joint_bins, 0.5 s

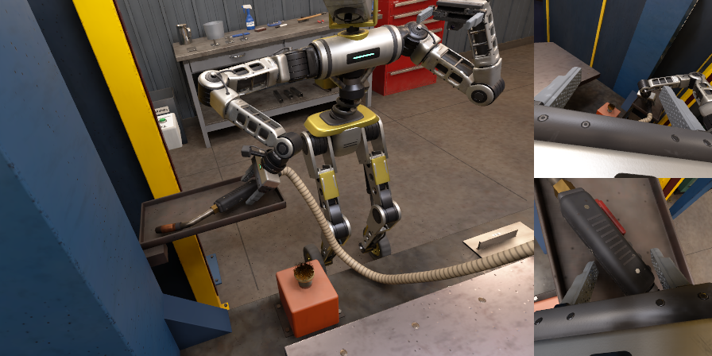R joints 106 74 -130 111 -110 105 -52, 294 -482 351, -35 -58 -74, -93 10 37, 74. L joints 52 26 3 140 -98 82 24, 346 89 724, 48 -88 -7, -87 -48 12, 110. Torso joints 408. Camera 1108 -574 917, -82 16 -55, 27 95 -14

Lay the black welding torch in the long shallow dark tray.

140 156 138 159 97 126 153 168 128 128 128 128 128 128 128 255 128
